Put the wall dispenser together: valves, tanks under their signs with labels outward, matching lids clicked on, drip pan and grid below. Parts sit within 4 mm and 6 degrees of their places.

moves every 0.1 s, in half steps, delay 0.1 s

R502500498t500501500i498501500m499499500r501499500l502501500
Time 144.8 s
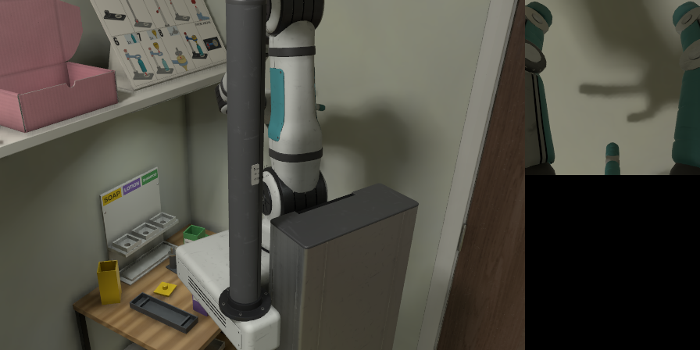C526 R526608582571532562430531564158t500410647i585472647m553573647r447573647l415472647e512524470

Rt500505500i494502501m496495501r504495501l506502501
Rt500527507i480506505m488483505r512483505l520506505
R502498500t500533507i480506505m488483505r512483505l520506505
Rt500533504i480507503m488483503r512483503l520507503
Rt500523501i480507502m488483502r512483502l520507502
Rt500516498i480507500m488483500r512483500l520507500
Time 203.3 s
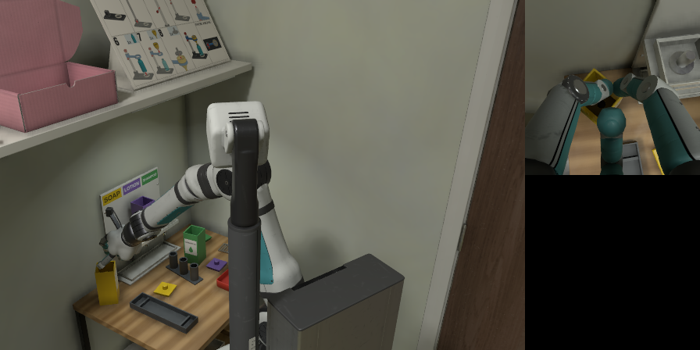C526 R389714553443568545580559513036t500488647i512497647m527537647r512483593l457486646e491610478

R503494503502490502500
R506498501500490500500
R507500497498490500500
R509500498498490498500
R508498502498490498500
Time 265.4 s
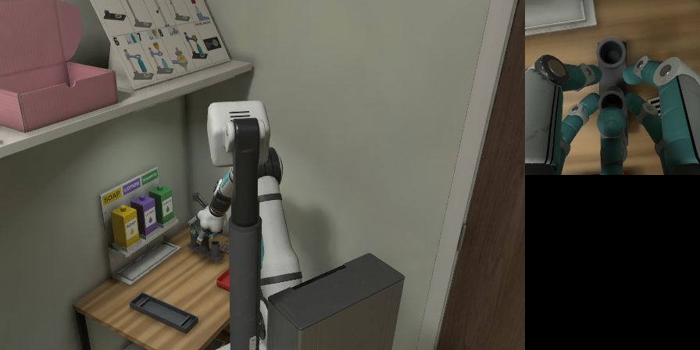C526 R451735611464588530593538500032t500469646i529490646m512516649r512483593l480495649e500623512

hold
hold
R498504500494502490500
R496512501486506480500
R495516503482506478500
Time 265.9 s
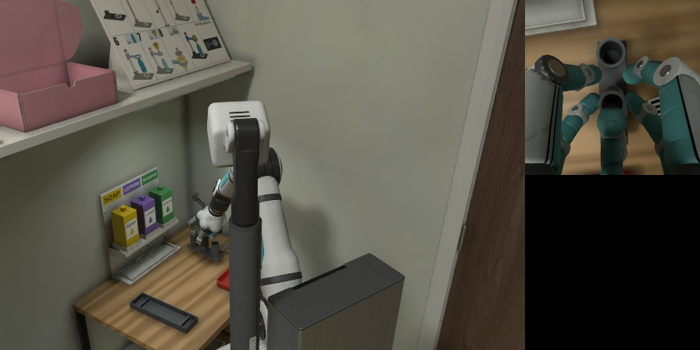C526 R451736611466590528594535499032t500469646i529490646m512516649r512483593l480495649e499623513

R497514503484506478500
R500516500491504486500
R500516498497502493500
R500510498
hold
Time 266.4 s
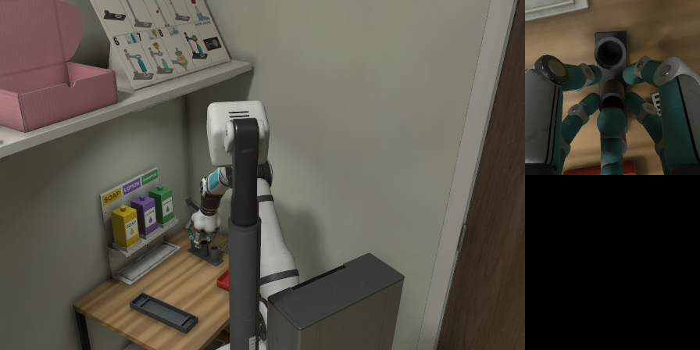C526 R450741612482596519598520492032t500469646i529490646m512516649r512483593l480495649e494629518

hold
Rm504506500l491497500
Rm505508500l492498500
Rm505508500l492498499
R502500498l494498500
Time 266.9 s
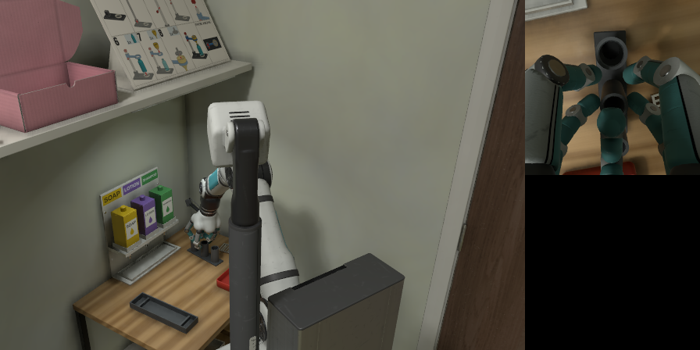C526 R450742612482596519598520492036t500469646i529490646m516521649r512483593l475493648e494629518

Rm500501499l498499500
Rm499499498l500499499
hold
hold
Rm500500499
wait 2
R500476498
R500458498
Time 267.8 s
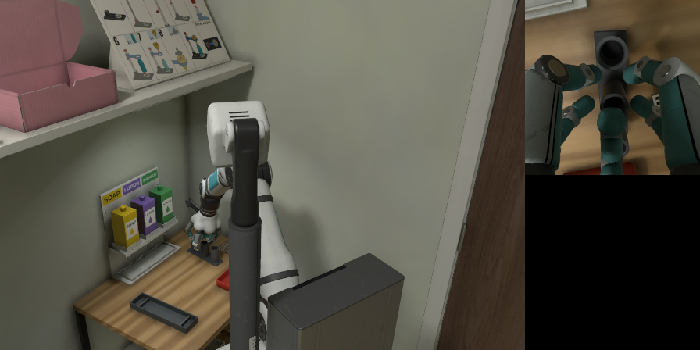C526 R450742612482596519598520492037t500469646i529490646m517523647r512483593l473492647e494629517

R500460492500498502500
R499476485498494502500
R497488479500490502500
R494496470500482502500
R490500451500468502500
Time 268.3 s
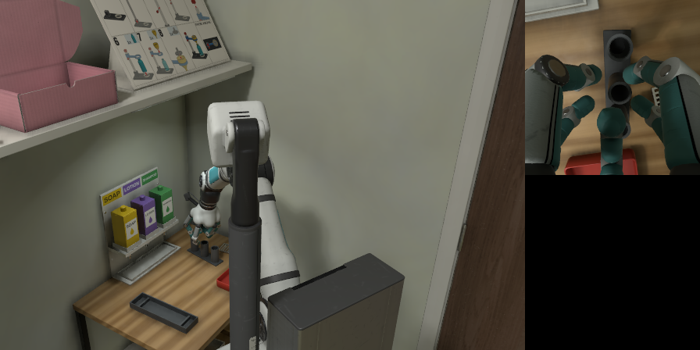C526 R449735608480596518598521498037t500469646i529490646m517523647r512483593l473492647e495625513

R485504429499454504500
R482506414498440508500
R480506407496430507500
R478506405496424507500
R477506403496420509500
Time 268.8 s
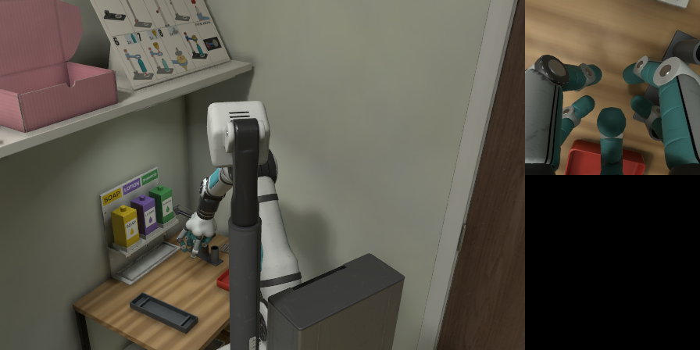C526 R445736589470595506588525540037t500469646i529490646m517523647r512483593l473492647e497620507

R477506403496418509500
R478506405496418509500
R476506405496420509500
R476508405496424507500
R478508407496430507500
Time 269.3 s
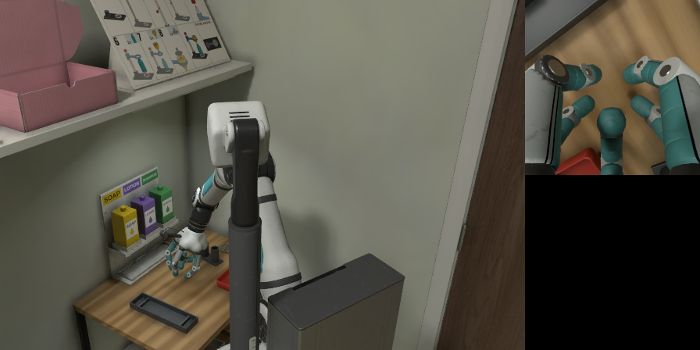C526 R438738563469593479535532588037t500469646i529490646m517523647r512483593l473492647e495619503

R480506414496438507500
R485504431497454505500
R489502450498470502500
R495500474500486502500
hold
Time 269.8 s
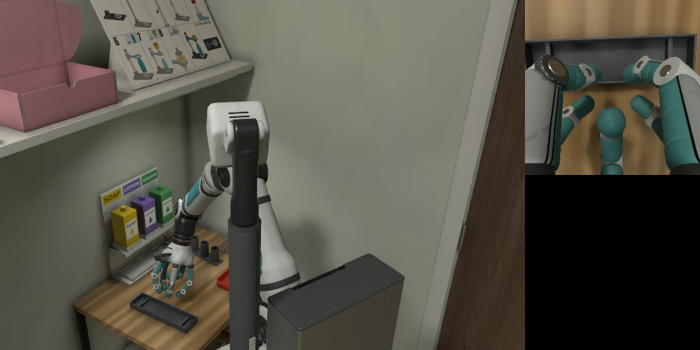C526 R432740541479591464486534593037t500469646i529490646m517523647r512483593l473492647e490618499

hold
R502498500
Rt500504500i496501500m502504500r500501509l496498500
Rr497505514
Rm502503500r496506515
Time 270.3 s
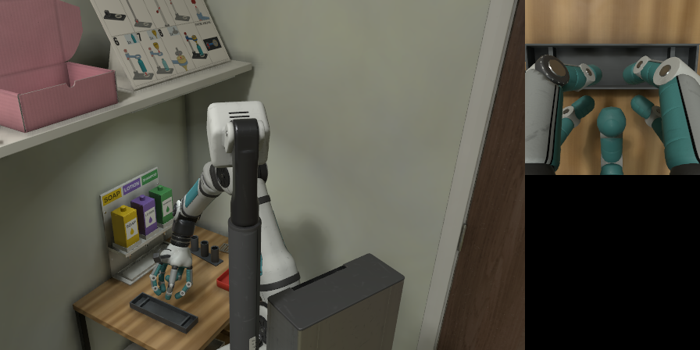C526 R432740541479591463485534593037t500470646i528491646m517523647r512483595l472491647e490618499

Rr495507515
Rr494508515
Rr494509514
Rr493510514
Rr493510512
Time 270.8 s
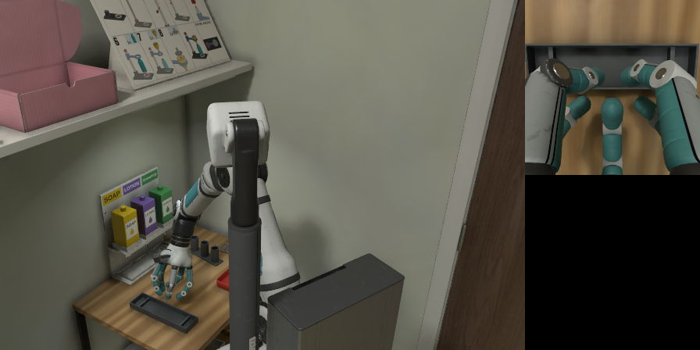C526 R432740541479591463485534593028t500473646i525492646m519526647r504495621l469490647e490618499

Rr495507510
Rr496505507
Rr497504506
Rr497504506
Rr498503505
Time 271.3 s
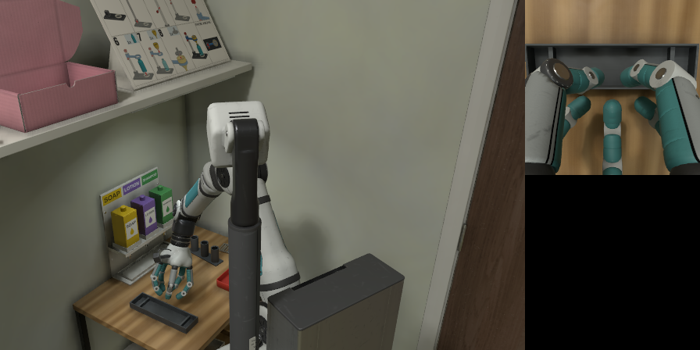C526 R432740541479591463485534593027t500473647i525492646m519526647r497504634l469490647e490618499

R502502498r498503505
R502522498r498503505
R502546500r497504505
R502554500r497504505
R502548498r497504504
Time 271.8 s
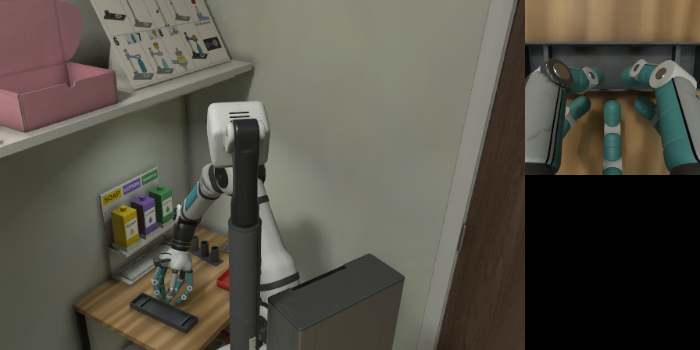C526 R432747541479591463485534593032t500473647i525491646m519526647r493510644l469490647e487621503

R502526498
R502508498
hold
hold
Rt500511500i492503500
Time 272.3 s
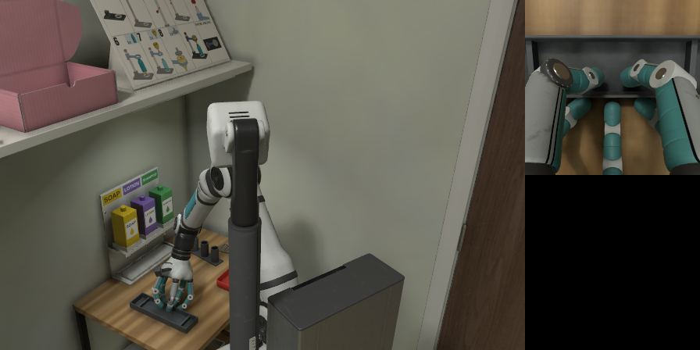C526 R432752541479591463485534593034t500473647i525492646m519526647r491513646l470490647e486622505

Rt500512502r505493499l498501500
Rt500513500i492503500
Rt500509499i492503500l497501500
Ri492503500
Rl497500500
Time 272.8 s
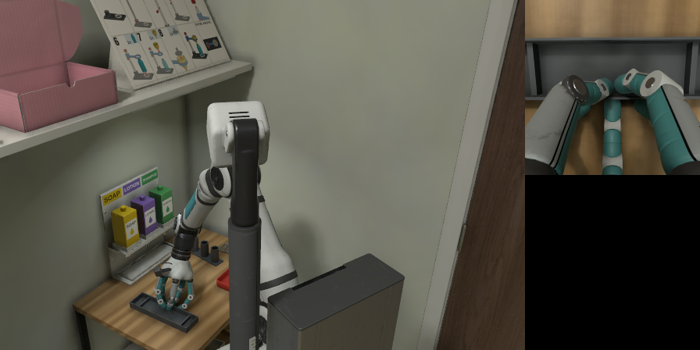C526 R432752540479591463485534593019t500488647i514496647m519526646r495507646l469490646e486622505

Rt500504499r501498500
Rt500505498r501498499l499499501
hold
Rt500505497l501499502
Rt500505496l502499502
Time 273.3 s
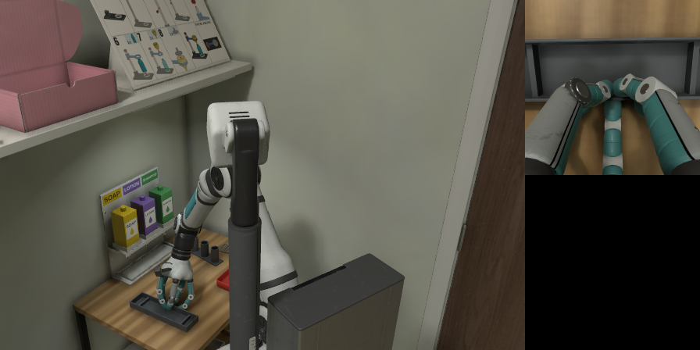C526 R432752541479591463485534593018t500490647i512497647m519526646r495507646l468490647e486622505

hold
R502496500
R502476502
R502456509500504502500t500499501l499501498
R503458525499520506500t500499502l497500497
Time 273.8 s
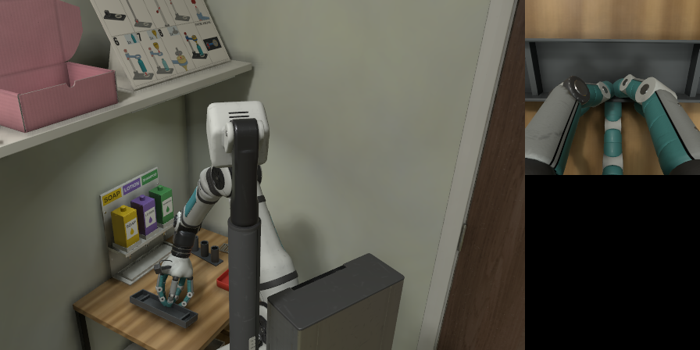C526 R432747542478591464486534593018t500490646i512497647m519526647r495508646l469490648e488621503

R503470542498538510500t500499502l495500497
R502482554495556513500i498500499l498499499
R503488558494568517500t500502499i496501498l501500501
R504490556496574520500t500503497i494502497l503500501
R504490554498574520500t500505495i493502497
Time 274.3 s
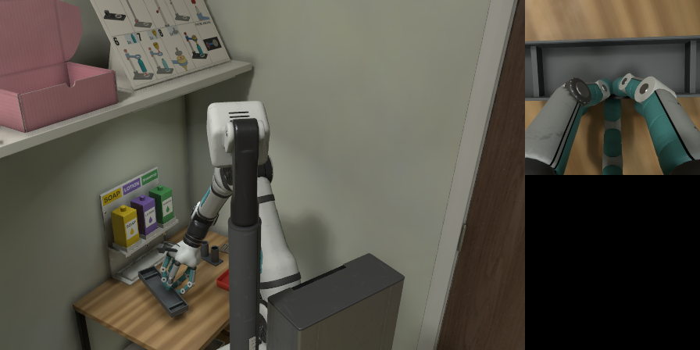C526 R432742556451585479531539587019t500489648i511497647m519526647r495507646l467490646e495618503

R502490554496574520500t500502498i497501499
R502490554496574520500t500501500i498500499
R501492551496570518500i499500499
R503494531498544510500t500501500
R502496509501516504500i498500499
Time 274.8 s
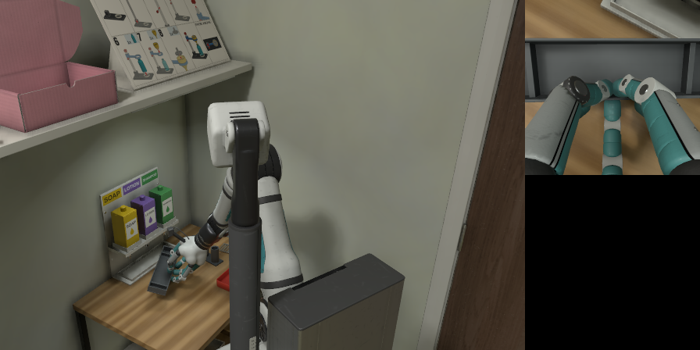C526 R432740570436576511568549554019t500489647i512497647m519526647r495507646l469490646e499616501

hold
hold
R502498498500500500500t500503499r499501500l501499501
Ri496501499r506492494
Rr509488490l501498501
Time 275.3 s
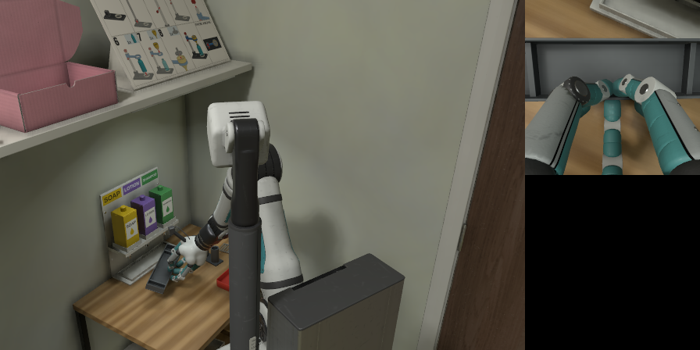C526 R432740570436575513569550553019t500489647i512497647m519527647r494507646l469490647e499616501

Rr510486488
Rt500505498i495501498r510487488
Rt500509497i492503496r510487488l500500499
Rt500512495i489504494r509488489
Rt500515493i486505493r509488490l499501498
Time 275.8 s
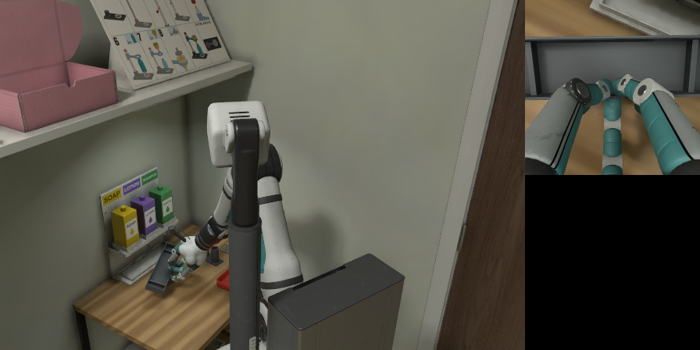C526 R432740570436576513569549553016t500489648i511496648m519526647r498504643l469489647e499616501

Rt500516491r508488491
hold
hold
R499496512499514504500
R498494526498528508500
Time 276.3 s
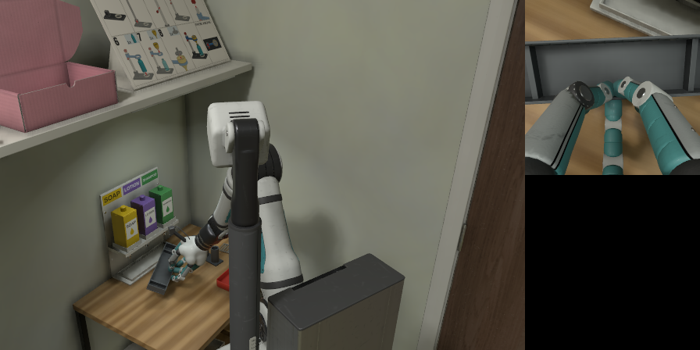C526 R432740570436575514569550552015t500492648i510498648m519526647r497505644l469490645e499616501

R498494528498534508500
R498496526498536508500
R494496525498536510500
R492498527498534510500
R485504529499526506500
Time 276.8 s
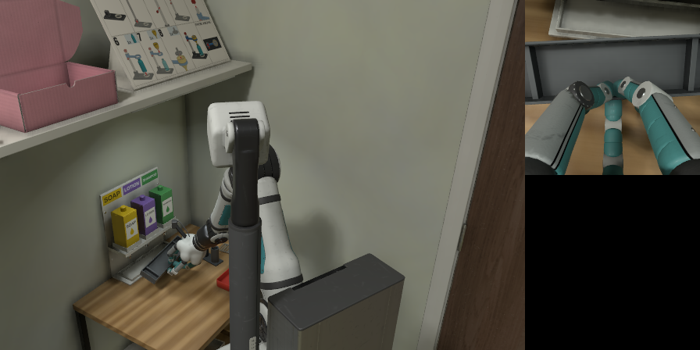C526 R430739579437571532578557527015t500492648i510498648m519526647r497505644l468490645e498616500

R479510532499516504500
R473514531502508502500
R470516526
R482510516
R495502505500500500500
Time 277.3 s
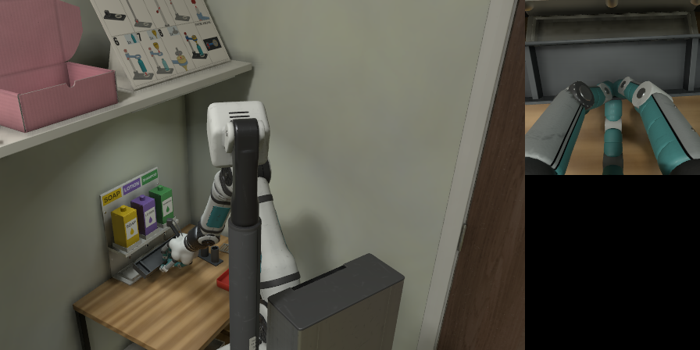C526 R423744587439569539579559518015t500492648i510498648m519526647r497505644l468490645e492621506

R502496498
hold
R500500502
R483506511502502500500
R465514519502504498500
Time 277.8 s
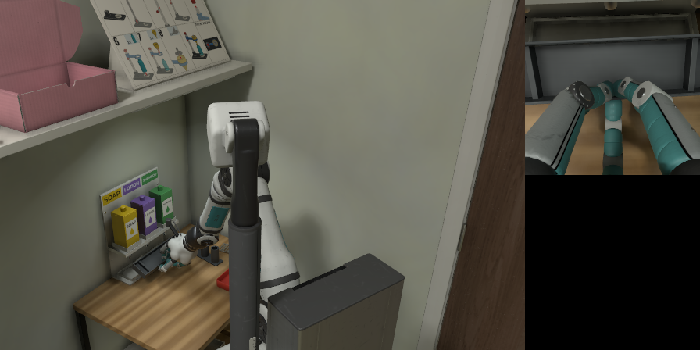C526 R421744588440569540579558518015t500492648i510498648m519526647r497505644l468490645e491622507

R458512523
R462506522502502500500
R467500519
R474502517
R488506510500500500500
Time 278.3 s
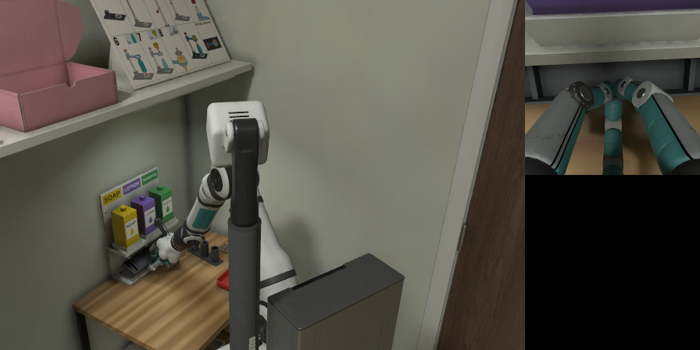C526 R411747594441569541580558517015t500492648i510498648m519526647r497505644l468490645e485627511

R502512500
hold
Rt500500499i497499498r501496498l500499502
Rt500501497i494499496r502493496
Rt500502496i494498496r503491494l501499503
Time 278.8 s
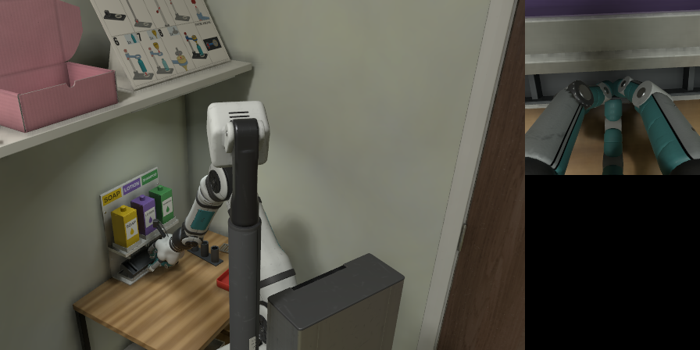C526 R411748594441569541580558517017t500489648i511496648m519526647r497505644l469490646e484628511

R500500500t500492498i508496501r500498499
Rt500489499i508498501r498503501l499498503
Rt500488498i509500500r496508503
Rt500488497i509500500r496509504l496497501
Rt500487500i509500500r499503502l495496500
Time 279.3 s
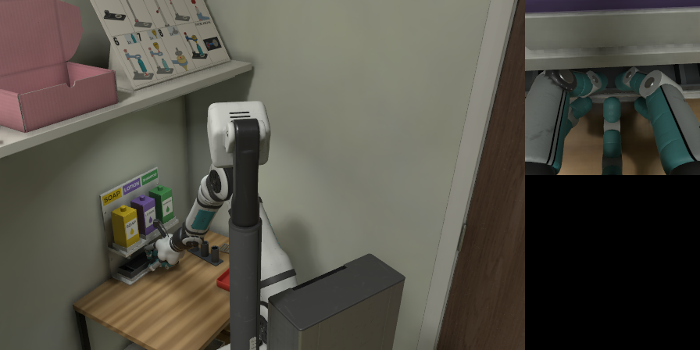C526 R411748594441569541580558518028t500476645i519494648m519526647r494508645l471491648e484628511

Rt500493502i508498501l493496499
Rt500499503i503499501r501498499l493496499
Ri500499501l493496500
Ri498500501l494498502
Rl498500503
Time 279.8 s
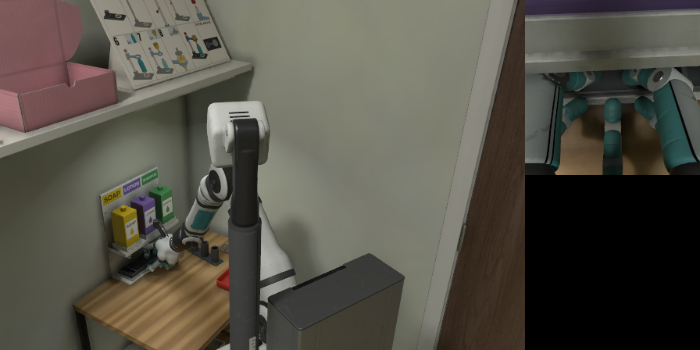C526 R411749594441569541580558517033t500469647i526492650m519526647r494509646l466488645e484628512

Rl503503502
Rl507506501
Rl507506501
R504500501l507506501
R518490492l502502501
R535480481502500502500l496499501
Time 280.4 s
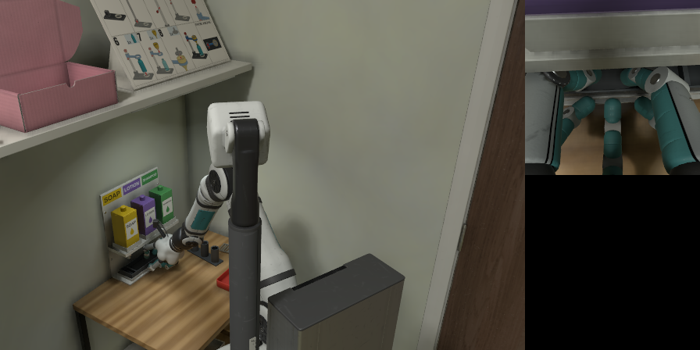C526 R411748594441569541580558518033t500469647i525493650m519526647r494509646l474493647e484628511

R540472478506496511500t500501500i501499499l495496500
R537472482512494521500t500502500i502499498r500500501l495496499
R532472485515494524500i503499498
R529474488514494521500t500501499i502499498
R518484494508496512500
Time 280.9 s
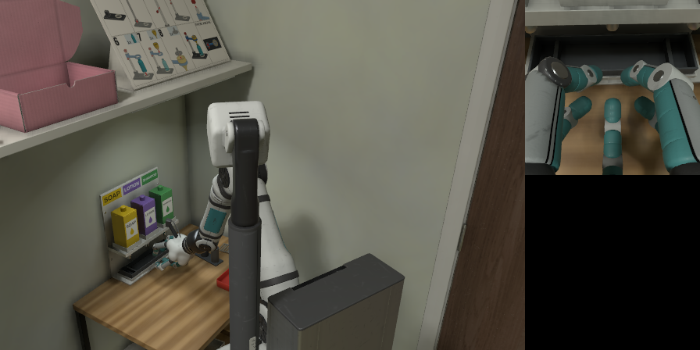C526 R420741589430556544570567526032t500471647i527492648m519526647r494509647l469490647e492623509

R507494497
hold
hold
R527494498490510498500
R554490498479522493500
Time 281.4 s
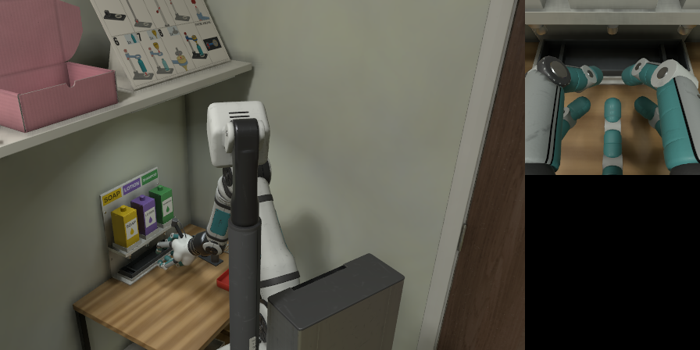C526 R422740588428554544568568527032t500471646i527491647m519526647r494509647l469490647e493623509

R573486494472534488500
R581484494467542484500
R575486494472544486500
R562490497482540488500
R552494497486536491500
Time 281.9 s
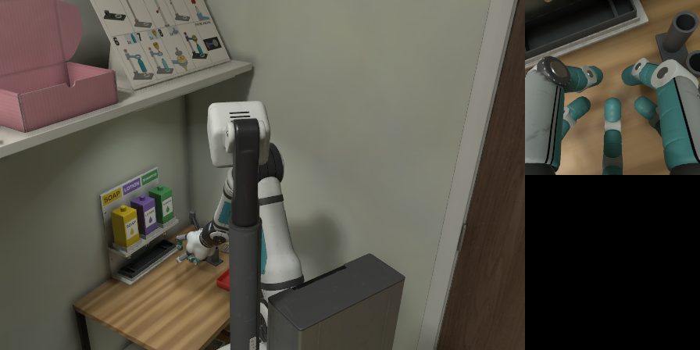C526 R442737587451572550577562485032t500471646i527491647m519526647r494509647l469490647e499614498

R548492498486534491500
R537494500492526492500
R524496501497518495500
R517500498499514496500
R517500498497512495500
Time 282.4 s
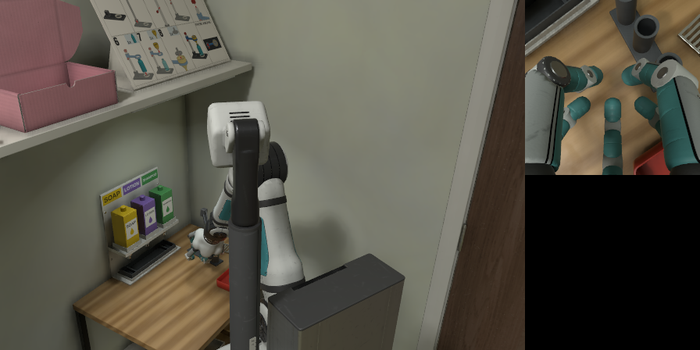C526 R452736588468579553574555462032t500471646i527491647m519526647r494509647l469490647e501612492

R516498500498512498500
R516496503500512498500
R518496504500512498500
R518498502500512498500
R518498500500512498500
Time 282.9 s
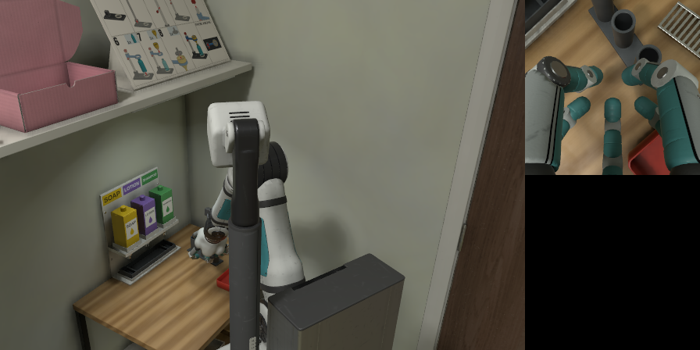C526 R456736588477580555571553453032t500471646i527491647m519526647r494509647l469490647e501611491

R516498500500512498500
R516498500501514496500
R528500504501522494500
R544504512504536493500
R555506518508544493500
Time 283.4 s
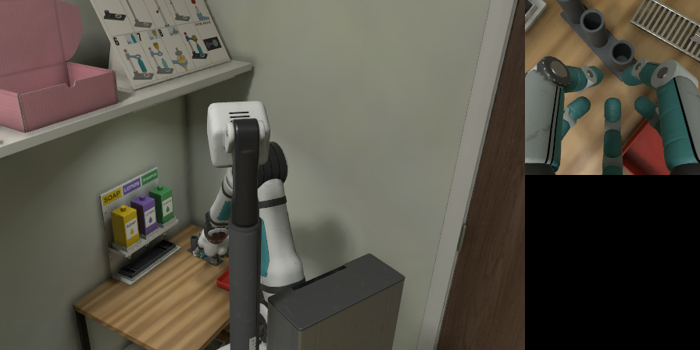C526 R463737589489581558564550442032t500471646i527491647m519526647r494509647l469490647e501611491

R564512526512552492500
R572518535519558490500
R564518537520550492500
R548516531518536494500
R531508519511520496500
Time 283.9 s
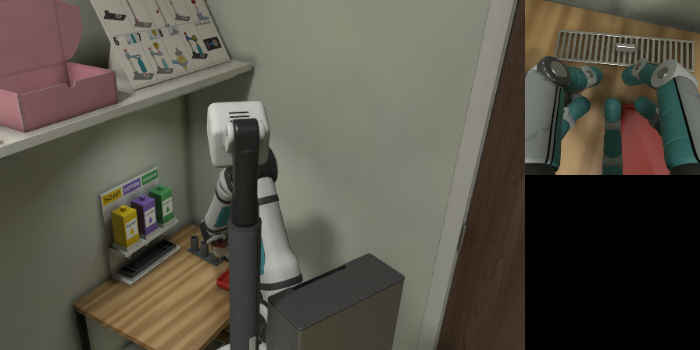C526 R480741598523572566536556426032t500471646i527491647m519526647r494509647l469490647e496616499

R513502507504508499500
R504498501
hold
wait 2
Rt500512501i492503501m498497500r508489491l504501500
Rt500512502r510486489
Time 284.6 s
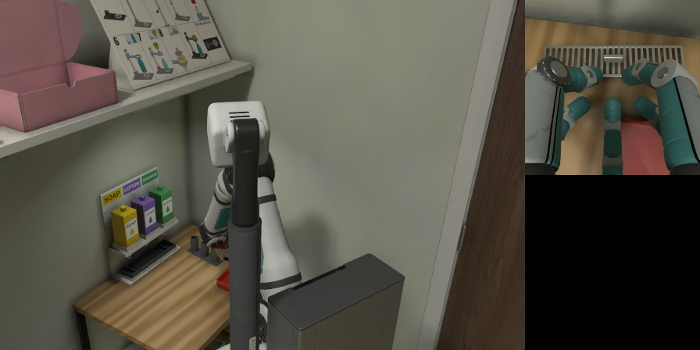C526 R483741600528569566532559425031t500471646i527491647m519526647r494508646l469490647e495618502

Rt500514500i492503501m498497500r510486488
Ri491503499r509487487
Ri491503498r508489487
Rr505491488
Rr503494491
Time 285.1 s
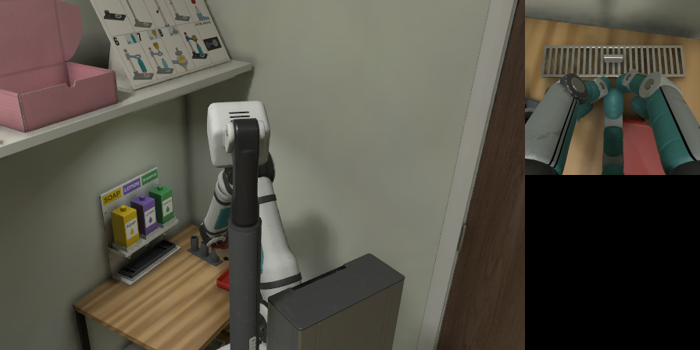C526 R483742600528569566532558425021t500486648i515495648m517523647r508490630l472491647e495618502

Ri499500500r502496492
Rr502497493
Rr501498493
Rr501499494
Rr500499494
